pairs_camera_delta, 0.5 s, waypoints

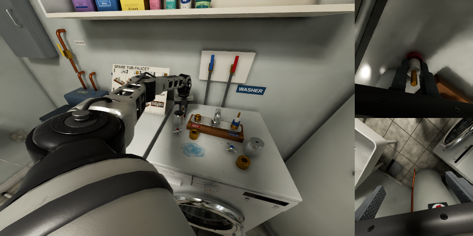R 439 137 -89, 0 79 61, -58 -50 64, 110. L 37 -39 767, 0 79 61, 100 -5 7, 21. Base. Head 55 38. Camera 474, 0 -79 -61

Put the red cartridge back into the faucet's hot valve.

L: position x=+14 y=-32 z=-44 rotation rx=+0.1 ry=-4.0 rz=-3.1 grip=-21 | base forward=+0 left=+0 turn_left=+0.0
